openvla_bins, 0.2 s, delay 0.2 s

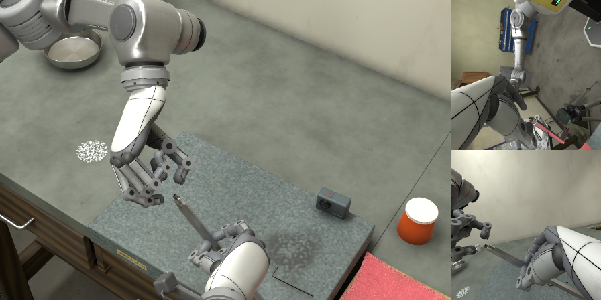R -21 133 983, -40 -11 91, 77 -58 27, 0, tips 18 41 123, 19 62 124, 7 49 67, -11 46 60. L -76 58 956, 57 77 29, 65 -63 42, 14, tips 16 -29 122, 18 -72 124, 7 -47 80, -11 -43 71. Camera 1092, 2 -69 -73

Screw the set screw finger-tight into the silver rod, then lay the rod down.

128 128 128 128 128 128 0 128 128 128 128 128 128 128 128 128 128 128 128 129 129 128 100 90 114 35 128 128 128 128 128 128 128 128 128 128 128 128
